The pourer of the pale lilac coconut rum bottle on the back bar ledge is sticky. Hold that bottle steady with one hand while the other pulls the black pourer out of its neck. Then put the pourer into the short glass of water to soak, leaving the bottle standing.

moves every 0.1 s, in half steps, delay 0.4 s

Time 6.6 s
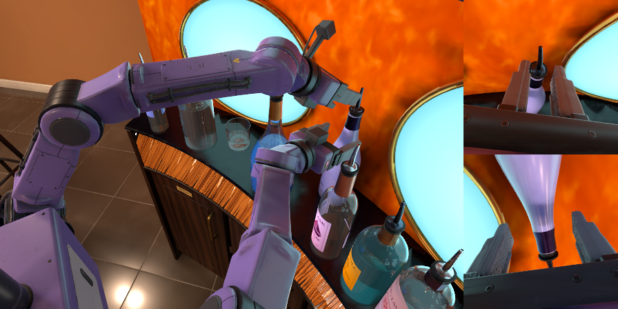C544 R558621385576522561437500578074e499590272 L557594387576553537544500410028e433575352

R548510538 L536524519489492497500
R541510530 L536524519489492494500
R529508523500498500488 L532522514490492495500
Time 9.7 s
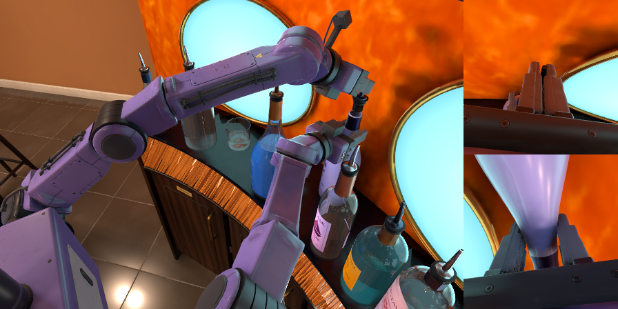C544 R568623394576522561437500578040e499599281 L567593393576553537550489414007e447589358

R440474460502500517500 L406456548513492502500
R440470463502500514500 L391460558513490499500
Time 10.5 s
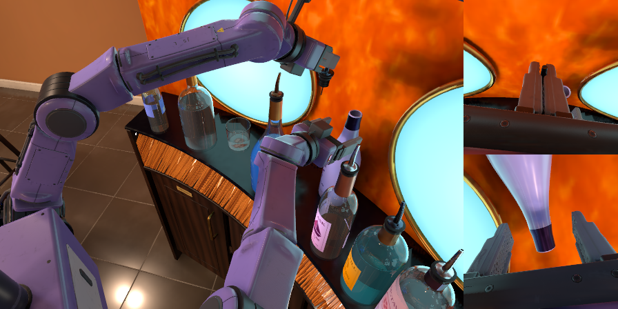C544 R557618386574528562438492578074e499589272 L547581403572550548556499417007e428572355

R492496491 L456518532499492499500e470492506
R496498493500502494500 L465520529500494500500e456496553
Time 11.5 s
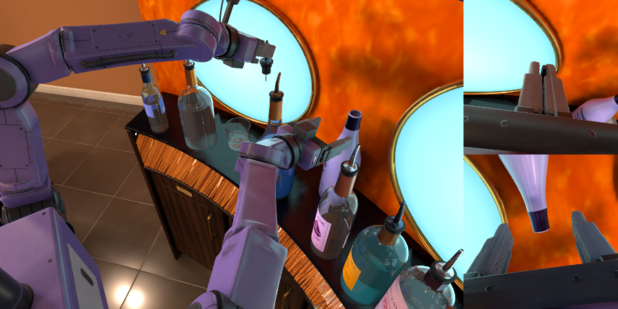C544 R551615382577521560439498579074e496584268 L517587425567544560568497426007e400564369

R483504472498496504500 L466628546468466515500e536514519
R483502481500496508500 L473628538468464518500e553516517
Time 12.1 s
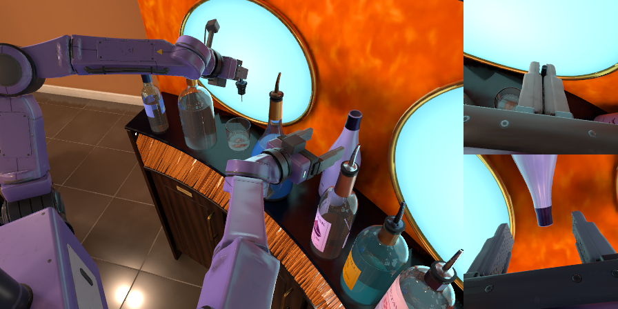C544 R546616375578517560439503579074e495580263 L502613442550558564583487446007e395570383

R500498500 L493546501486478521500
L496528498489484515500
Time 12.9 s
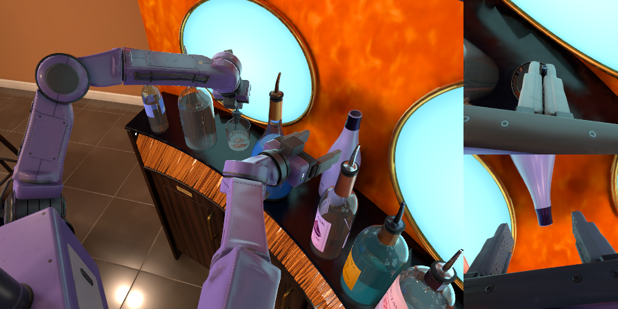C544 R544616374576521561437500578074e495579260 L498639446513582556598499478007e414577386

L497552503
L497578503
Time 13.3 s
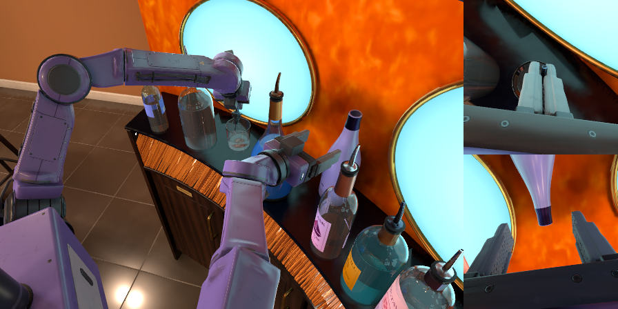C544 R544616374576521561437500578074e495579260 L498640446512582556598500479007e415577386

L499570499
L500550497
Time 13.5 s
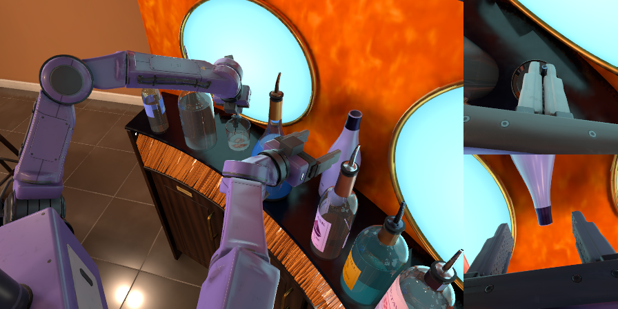C544 R543616373576521561437500578074e495579260 L498645447512582556598500479007e416578386

L499532499
L499518499
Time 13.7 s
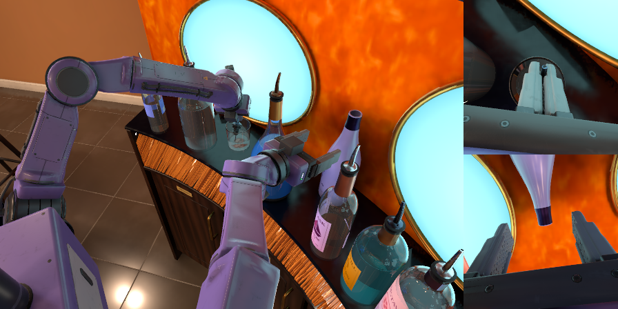C544 R543616374576521561437500578074e495579260 L498651447512582556598500479007e417579387

hold
hold
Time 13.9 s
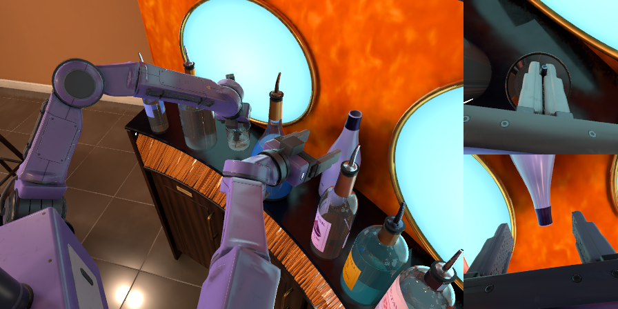C544 R544616374576521561437500578074e495579260 L498659447512582556598500479007e419580387

hold
L500498500500500500510
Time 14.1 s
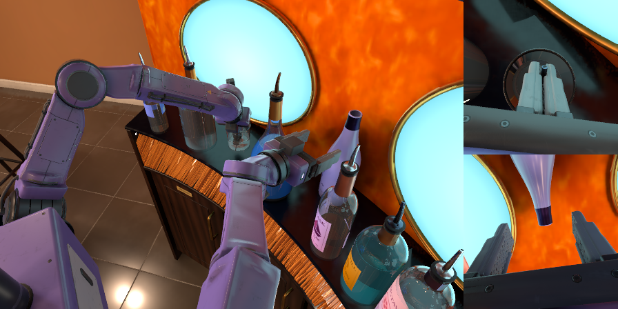C544 R544616374576521561437500578074e495579260 L498661447512582556598500479007e420581388

hold
hold
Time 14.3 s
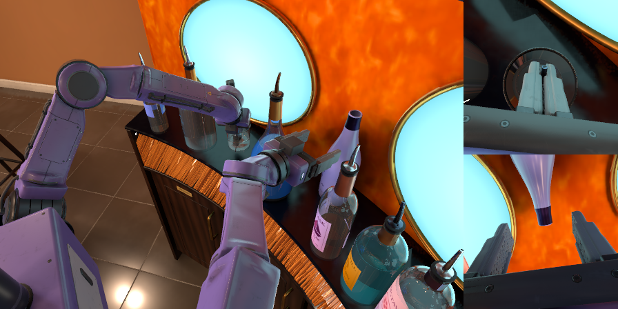C544 R543616374576521561437500578074e495579260 L498662447512582556598500479007e421581388

hold
L500496500
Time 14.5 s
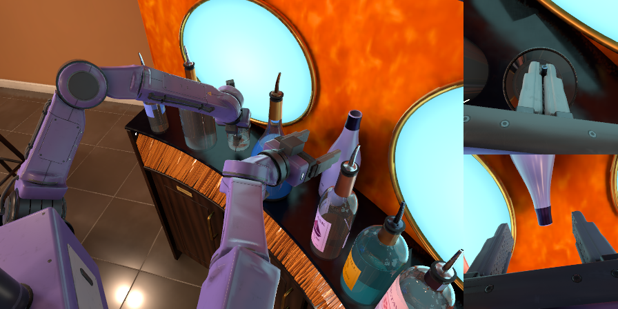C544 R543616374576521561437500578074e495579260 L498662447512582556598500479007e421581388

L500482497
L499460493500500500504
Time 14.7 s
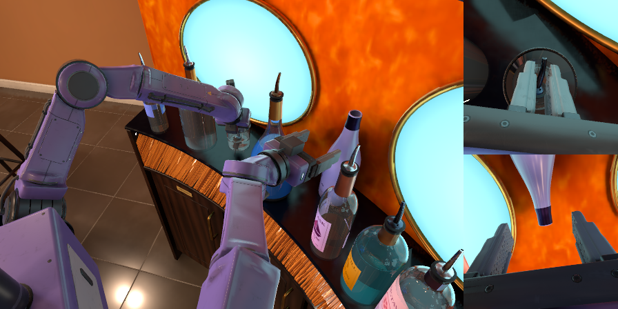C544 R543616374576521561437500578074e495579260 L498662447512582556598500479017e421581388

L497428484e472478493
L494400476500500500530e463470485
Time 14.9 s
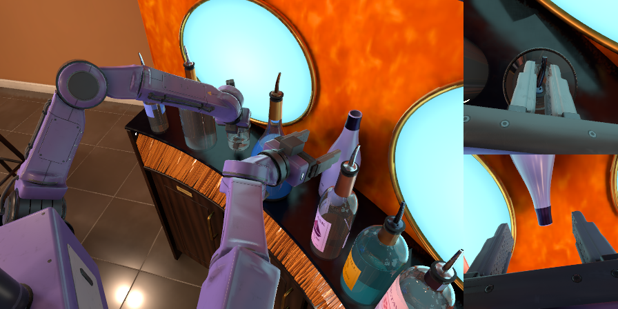C544 R543616374576521561437500578074e495579260 L498662447512582556598500479017e421581388

L492378464e457464477
L490372456500500500510e461462468
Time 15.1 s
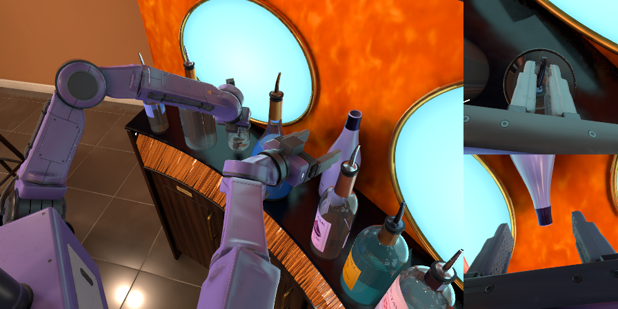C544 R544616374576521561437500578074e495579260 L498660447512582556598500479017e420581387

L490384453e465466467
L491406457e475474472
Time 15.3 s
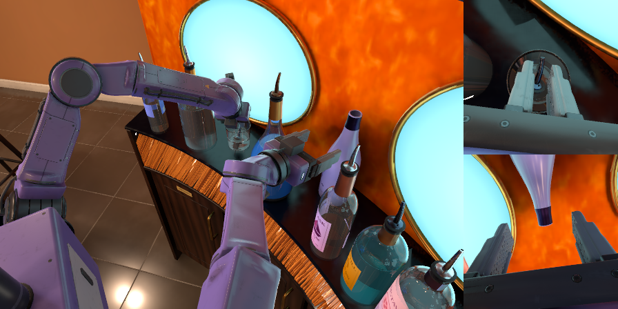C544 R544616374576521561437500578074e495579260 L497654445512582556598500479036e418579387

L496442471
hold
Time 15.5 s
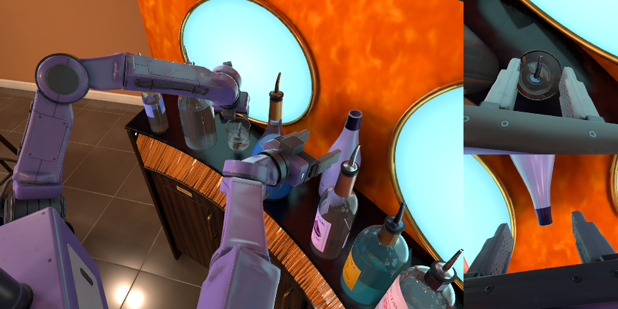C544 R543616374576521561437500578074e495579260 L497643442512582556598500479060e415576385

hold
L500500500
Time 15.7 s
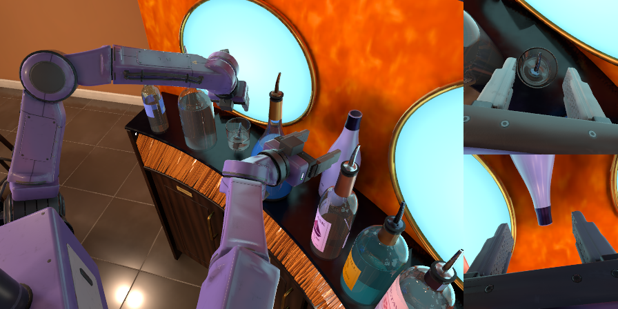C544 R543616373576521561437500578074e495579260 L496633438512582556598500479060e411573382

hold
L499500499
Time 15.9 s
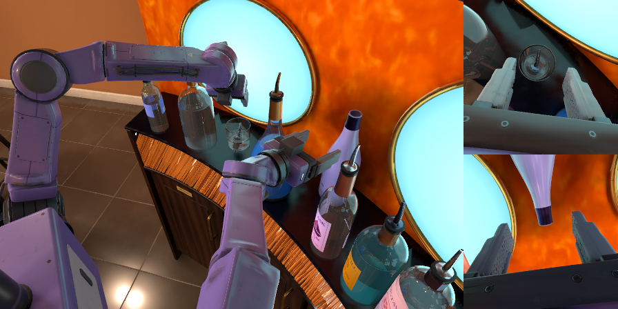C544 R543616373576521561437500578074e495579260 L495628435512582556598500479060e409571380

R499500499
hold
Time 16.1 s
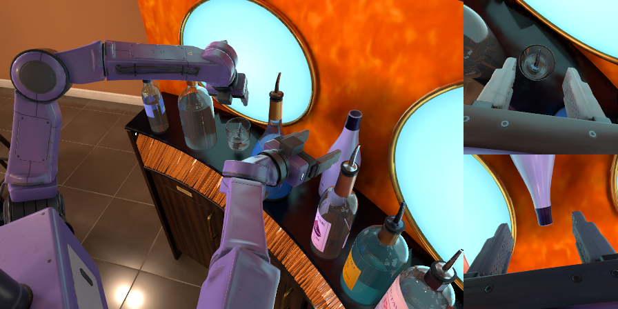C544 R543616374576521561437500578074e495579260 L495628435512582556598500479060e409571380

hold
hold
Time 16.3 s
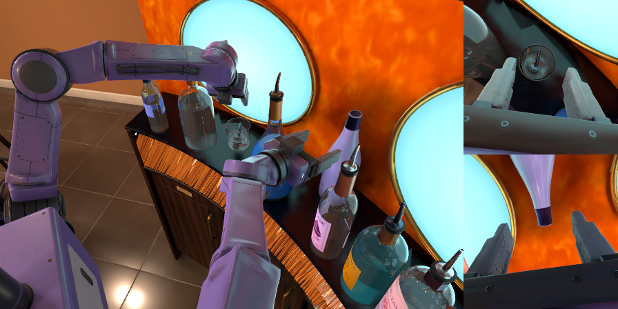C544 R544616374576521561437500578074e495579260 L495628435512582556598500479060e409571380

hold
hold
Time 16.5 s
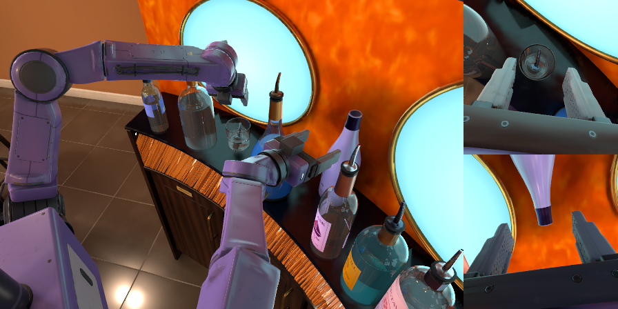C544 R543616373576521561437500578074e495579260 L495628435512582556598500479060e409571380

hold
hold
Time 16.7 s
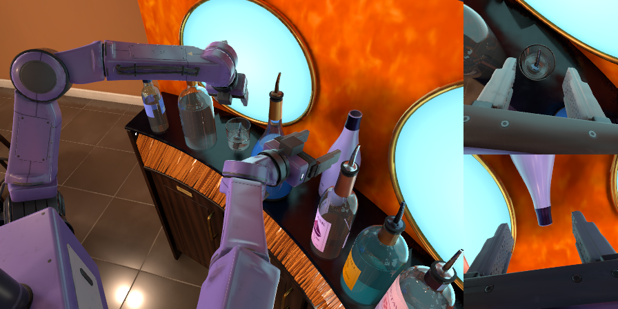C544 R543616374576521561437500578074e495579260 L495628435512582556598500479060e409571380

hold
hold
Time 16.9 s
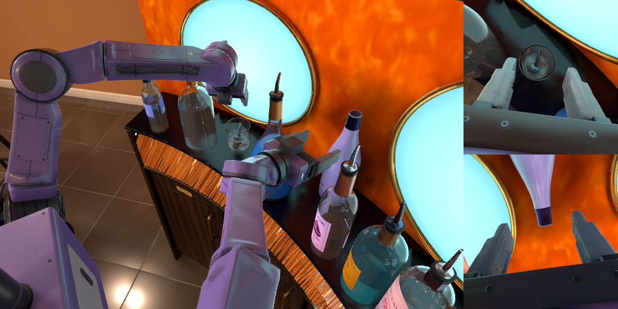C544 R543616374576521561437500578074e495579260 L495628435512582556598500479060e409571380

hold
hold
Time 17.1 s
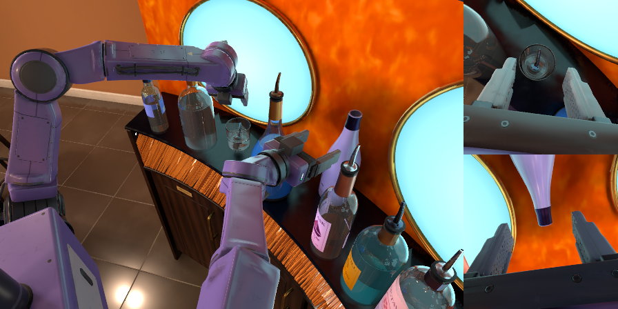C544 R543616374576521561437500578074e495579260 L495628435512582556598500479060e409571380

done
